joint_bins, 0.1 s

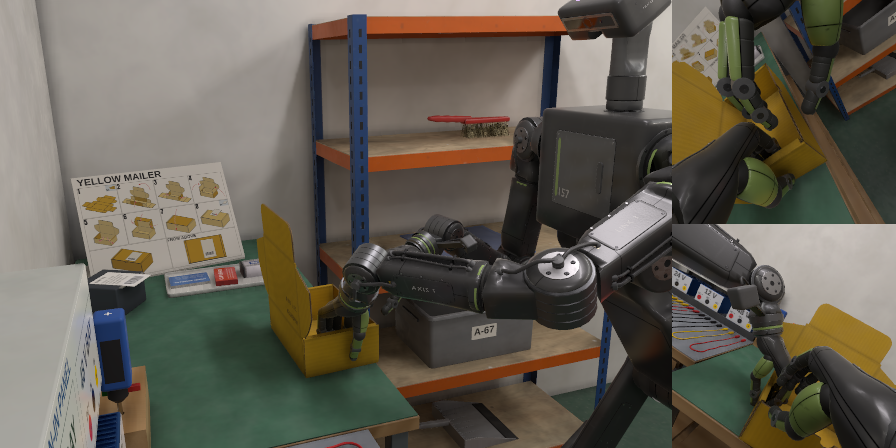R joints 2 9 -20 125 5 -52 15, 478 -61 108, 49 31 -81, 81 17 56, 29, tips 15 26 124, 21 69 125, 4 71 125, -12 70 122, -28 72 109. L joints 65 13 -72 64 85 -60 -40, 539 -35 32, 0 2 -100, -15 99 2, 3, tips 15 -38 123, 19 -56 124, 3 -57 124, -12 -59 120, -26 -59 109. Torso joints 457. Base. Camera 820 932 556, -25 -93 -27, -96 26 -3

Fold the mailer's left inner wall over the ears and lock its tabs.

126 127 125 123 121 135 134 80 128 128 128 128 128 128 128 128 128 128 128 128 128 128 128 128 128 128 127 128 128 127 0 128 128 128 128 128 128 128 128 128 128 128 128 128 128 128 129 128 128 128
